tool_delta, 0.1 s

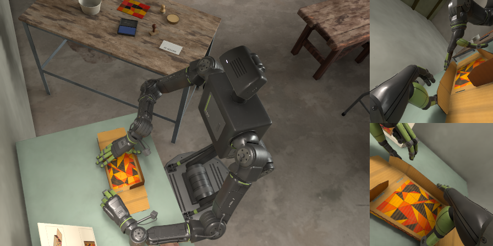R -87 1337 640, 3 100 0, -92 3 -40, 96, tips 15 -38 105, 27 141 100, 4 153 102, -18 145 98, -30 124 85. L -116 1315 450, -46 71 53, 47 70 -54, 32, tips 15 -24 124, 24 -70 125, 6 -70 125, -10 -40 66, -22 -39 59. Base. Camera 1371, 13 83 54, 99 -15 0

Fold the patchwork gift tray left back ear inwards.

R499498507501499500500t500500500i499498501m500500500r500500500l500501499 L528504495500500500499t500500500i500500500m500500500r500500500l500500500 B500500500
